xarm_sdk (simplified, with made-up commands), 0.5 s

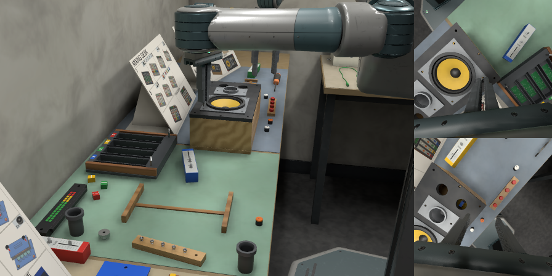R 465 -250 963, 0 0 -100, -76 -65 0, 67. L 588 54 947, 0 0 -100, 35 94 0, 7. Base. Camera 97 1354 1451, 31 -85 -42, -94 -35 1
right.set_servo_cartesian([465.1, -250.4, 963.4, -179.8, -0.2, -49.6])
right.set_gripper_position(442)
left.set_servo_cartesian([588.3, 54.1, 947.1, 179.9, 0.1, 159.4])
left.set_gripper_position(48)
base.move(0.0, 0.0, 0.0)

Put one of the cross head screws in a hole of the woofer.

right.set_servo_cartesian([465.1, -250.5, 963.3, -179.8, -0.2, -49.6])
left.set_servo_cartesian([589.6, 55.2, 934.6, 179.9, 0.1, 159.4])
left.set_gripper_position(0)
base.move(-0.1, 0.1, 0.0)
